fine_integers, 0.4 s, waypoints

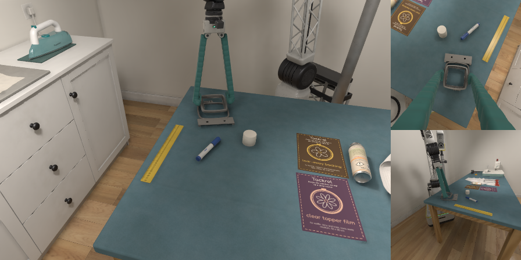R 651 84 55, 8 17 -98, 91 -42 0, 109. Camera 1196 889 613, -40 -70 -60, -87 50 -1
65142,8436,5524,-25538,-16255,-2386,10940

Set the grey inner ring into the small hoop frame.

65696,9234,4226,-25584,-16168,-2441,10084
